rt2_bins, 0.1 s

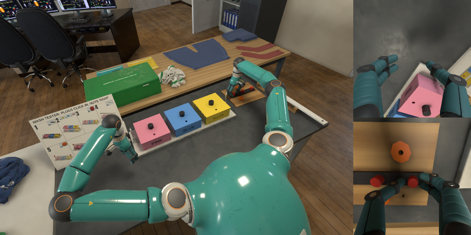R 629 -475 34, -1 0 -100, 1 100 0, 30, tips 0 -24 145, 12 23 146, -12 23 146. L 425 330 125, 0 0 -100, 91 42 0, 59, tips 0 38 146, 12 -37 147, -12 -38 147. Base. Camera -130 270 850, 66 -25 -71, -44 -90 -9

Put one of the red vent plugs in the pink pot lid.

0 128 128 128 128 128 128 194 128 130 128 128 126 127 128 127 128 128 128 128 128 128 128 135 128 128 128 128 128 128 128 128 128 128 128 128
